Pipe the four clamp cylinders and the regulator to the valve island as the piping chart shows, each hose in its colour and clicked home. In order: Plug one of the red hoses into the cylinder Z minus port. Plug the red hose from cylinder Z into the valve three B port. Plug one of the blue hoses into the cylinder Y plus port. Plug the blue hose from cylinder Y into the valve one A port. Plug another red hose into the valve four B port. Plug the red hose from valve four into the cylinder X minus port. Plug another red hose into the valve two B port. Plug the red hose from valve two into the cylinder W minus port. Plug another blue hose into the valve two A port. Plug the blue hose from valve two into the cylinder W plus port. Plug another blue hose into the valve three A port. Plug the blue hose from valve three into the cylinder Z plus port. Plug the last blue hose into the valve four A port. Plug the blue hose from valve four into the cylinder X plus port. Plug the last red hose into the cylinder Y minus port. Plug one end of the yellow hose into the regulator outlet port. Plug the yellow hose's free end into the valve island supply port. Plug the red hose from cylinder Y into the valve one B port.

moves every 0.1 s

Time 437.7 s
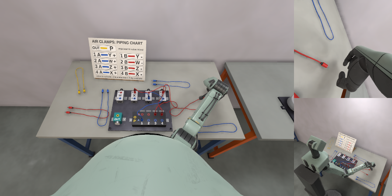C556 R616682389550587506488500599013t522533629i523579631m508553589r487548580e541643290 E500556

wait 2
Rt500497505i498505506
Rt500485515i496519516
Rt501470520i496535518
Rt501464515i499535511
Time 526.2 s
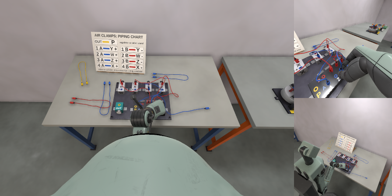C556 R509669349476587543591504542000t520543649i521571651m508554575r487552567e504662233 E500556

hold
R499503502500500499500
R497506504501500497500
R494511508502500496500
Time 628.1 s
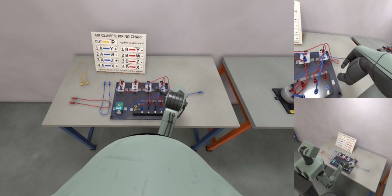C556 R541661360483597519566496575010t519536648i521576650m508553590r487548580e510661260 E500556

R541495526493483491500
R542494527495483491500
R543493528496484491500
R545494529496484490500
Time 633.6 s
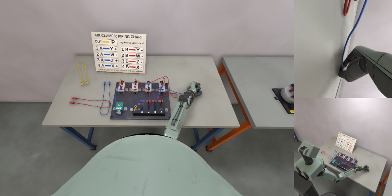C556 R602696399585549518482496598000t519545648i521572651m508553585r487548575e523652283 E500556

R500499498r500500497
R501494498m500500496r500501497
R501486499t502517494i503480493m500500496r500501497
R500480500t502511497i502487496r500501497
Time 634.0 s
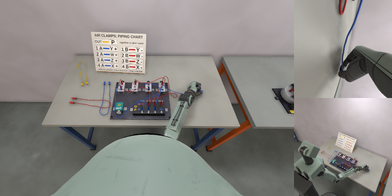C556 R602693398585549517482497598000t519545648i522571651m508553580r487549572e523653282 E500556

R500482500t502509498i502489497m500500497r500501497
R500488500m500500497r500501497
R500494500i501489497m500501497
Rt501511497r500502499
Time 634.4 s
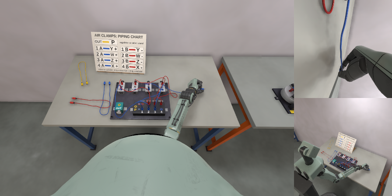C556 R602688398585550517482497598000t519544649i522571651m508553577r487550568e523653282 E500556

hold
hold
R501497500
R503495499500501501500
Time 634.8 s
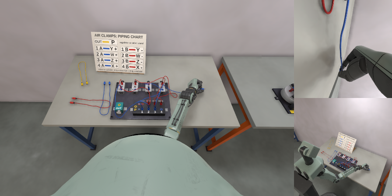C556 R602688398585550517482497598000t519544649i521571651m508554576r487552568e523653282 E500556

R506492498
R507488498500502501500
R509484497500502501500
R511481496500503501500
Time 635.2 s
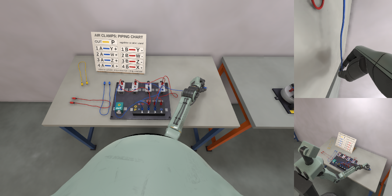C556 R605682397585551515484497599000t519544649i521571651m508554576r487552568e524652283 E500556

R512478495501503502500
R513475495501504502500
R511472497501505503500
R507470499501506504500
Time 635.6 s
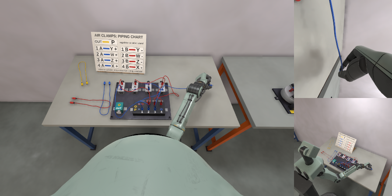C556 R611671395583554511491495599000t519544649i521571651m508554576r487552568e526651285 E500556

R502470501501508505500
R498469503501509506500
R493469505502510507500t502512496i502487496
R489468507503510508500i502488496
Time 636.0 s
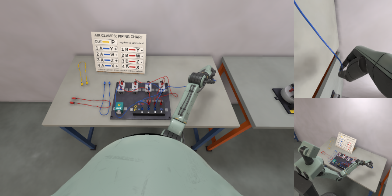C556 R610658396579561502504492600000t519544649i521571651m508554576r487552568e528647291 E500556

R485469508503511509500t502510497i502489497
R482470509503512509500t502512496i502487496
R481473509504513510500t502515495i502485495
R480477509504512510500t503517494i503483494
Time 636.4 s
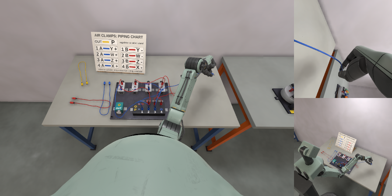C556 R602645399569572492523488597000t519544649i521571651m508554576r487552568e528641301 E500556

R478482508504512511500t503518493i503481493
R478486507504512512500t503516494i503483494
R477490506505512512500t502510497i501489497r500500499
R477494505505513512500t502512496i502488496
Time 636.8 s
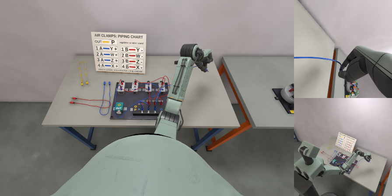C556 R591639402553584487543487589000t519544648i521571651m508554576r487552568e527635310 E500556

R476498505505512513500t502510497i502490497
R475501504506512514500t502513497i502487496
R475503502508512513500t502511497i501489497
R475504500508512513500
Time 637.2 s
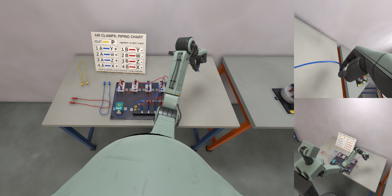C556 R579640403532594488561489578000t519544649i521571651m508554576r487552567e524632313 E500556

R475505498509512513500
R475506496510512513500i502488496
R475508493510511512500t502510497i502489496
R475508491511511512500t502511496i502488496
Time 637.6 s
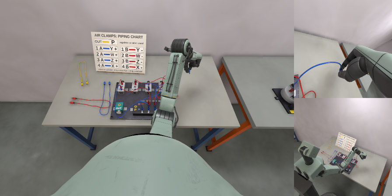C556 R567643402512599499576491564000t519544649i521571651m508554576r487552567e521636310 E500556

R475510487512511512500
R475512485513510511500t502514496i502486496r500500501
R475514484512509511500t502516495i502484495
R474515483512509511500t503518494i503482494
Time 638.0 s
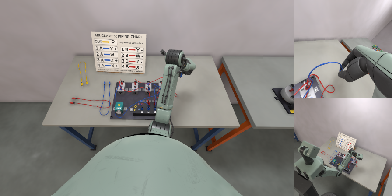C556 R555648397496598518587494550000t519544649i521571651m508554576r487552567e517645300 E500556

R475517482512508510500t503520493i503480493
R476518483511507509500t504522492i504479492
R477518485509506508500t503518494i503481493
R479519488508505507500t503516495i503484494
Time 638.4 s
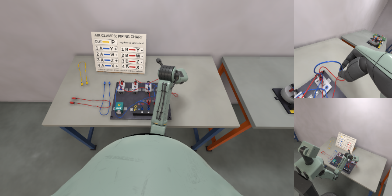C556 R544656390486592536592499539000t519544649i522571651m508554576r487552568e511654284 E500556

R482520492507504506500t502510497i501490497r500500499
R485519495505503505500
R489517497503502504500
R491515499502501503500
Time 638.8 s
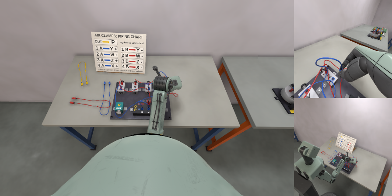C556 R537664388481587545594503534000t519544649i521571651m508554576r487552567e508658274 E500556

R494512502
R497509504
R499507503
R499504502
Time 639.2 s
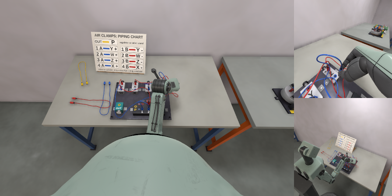C556 R535668389480587545594504534000t519544649i521571651m508554576r487552567e508658273 E500556

R500502501
R500500501
hold
hold
hold
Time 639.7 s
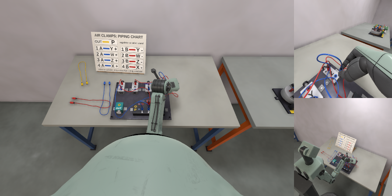C556 R534669389480587545594504534000t519544649i521571651m508554576r487552567e507658273 E500556

R499502502501501499500
R497506505
R494511508501500498500
R493514511502500497500
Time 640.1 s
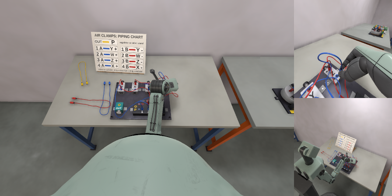C556 R534670391481587546594503533000t519544649i521571651m508554576r487552567e507658273 E500556

R495514509
R497513506501500499500t502511497i502488496
R498509503t502510497i502489496
R499506501
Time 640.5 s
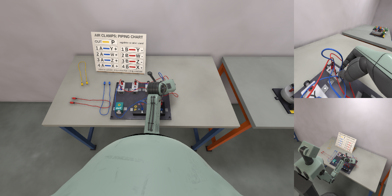C556 R532677395484586548594499533000t519543649i521571651m508554576r487552567e506658273 E500556

hold
Rt501511497
hold
hold
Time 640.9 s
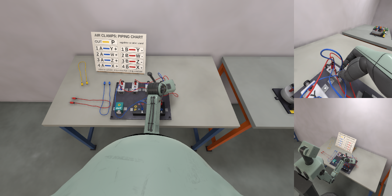C556 R532677395484586548594499533000t519543649i522571650m508554576r487552567e506658272 E500556

hold
R500501500499500500500
R500502500498500501500
R500503501498499501500
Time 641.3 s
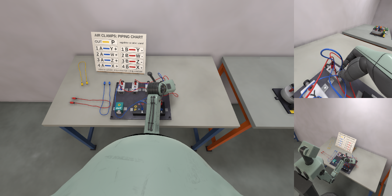C556 R532678395483587547594501533000t519543649i522571650m508554576r487552567e506658273 E500556

R501503501
R501502500
R500503500
R500503500
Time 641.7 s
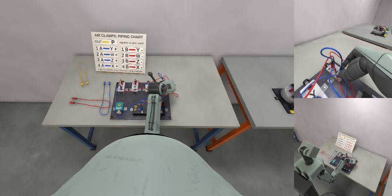C556 R532679395482587546594501534000t519543649i522571650m508554576r487552567e506658273 E500556

R500503500t502512496
Rt502514495i502487496r500500501
Rt502516494i502485495
Rt502518494i503483494
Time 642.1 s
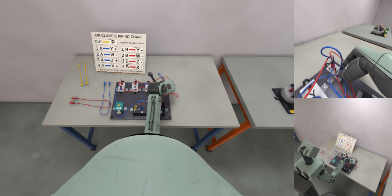C556 R532679395482587546594501534000t520544649i522571650m508554576r487552567e506658273 E500556

Rt502519493i503480493
Rt502521492i503478492
hold
Ri504479492
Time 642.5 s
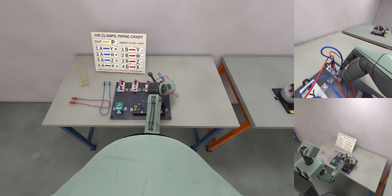C556 R532679395483587546594501534000t519544648i521571650m508554576r487552568e506658273 E500556

hold
R499503500
R499504500
R500506500
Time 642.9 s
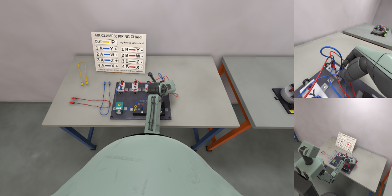C556 R532680395483587546594501534000t520545648i522571650m508554576r487552568e506658273 E500556

R500507500
hold
R499505500
hold
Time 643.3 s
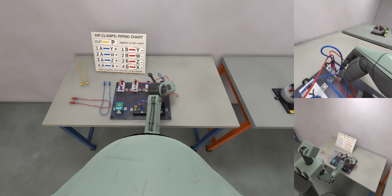C556 R532680395483587546594501534000t520545648i522571650m508554576r487552568e506658273 E500556

hold
R500505500
R500506500
hold
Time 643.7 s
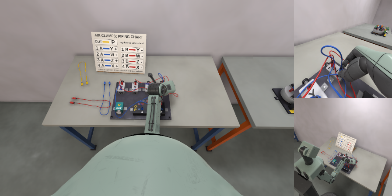C556 R532681395483587546594501534000t520545648i523571650m508554576r487552568e506658273 E500556

R499507500
hold
hold
hold
R499503501t501518494i502480493m500500501r500499501
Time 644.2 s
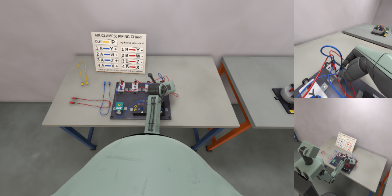C556 R532681395483587547594501534000t520545648i523571650m508554576r487552568e506658273 E500556

R499501501t501509497i501489496m500500502r500498505
R499501501t500498500i499499499m500499507r500499507
R499501500t500494501i499503500m500499512r500498510
R500500500t500494500i499503500m500499510r500498508
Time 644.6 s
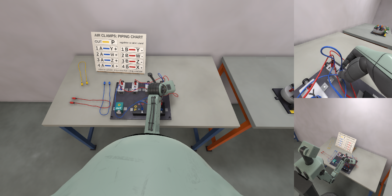C556 R532680395483587546594501534002t519542649i521572650m508553582r487550575e506658273 E500556

R500499501
R501498502m500500503
R501498502t501500500
Rt500501500
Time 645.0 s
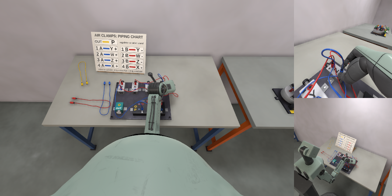C556 R532680395482587546594501534006t519538648i521574650m508552589r487548580e506658274 E500556

R500499500
hold
hold
R500500499t500501500i500498500
R501500498t500504500i501495500
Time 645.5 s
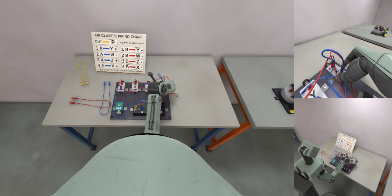C556 R532680395482587546594501534005t519539648i521574650m508552590r487548580e506658273 E500556

Ri501495500
Rt500504500i501494500
Rt501505499i501494498
Rt502518494i503481493m500500497r500500497
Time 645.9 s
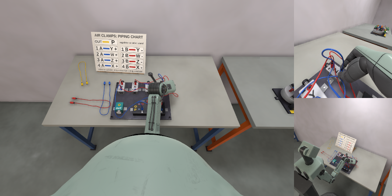C556 R532680395483587546594501534001t519541649i522570651m508553590r487548580e506658273 E500556

Rt503530487i505471486m500499496r500500496
R499500501t504534485i506468484
R499500501t504534485i506467483m500500496r500500496
R499501502t505533486m500500496
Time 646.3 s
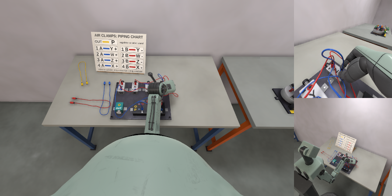C556 R532680395483587546594501534000t519543648i522569650m508552585r487548576e506658273 E500556

R499502502m500500496r500500497
R499503502m500500496r500501497
R499505502
R499508502i506467484m500500496r500501497
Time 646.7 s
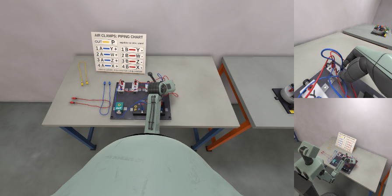C556 R532680396483587546594501534000t519543648i522568650m508552580r487549572e506658274 E500556

R500510501
R500512501m500501497r500501497
R500513501
R499513501
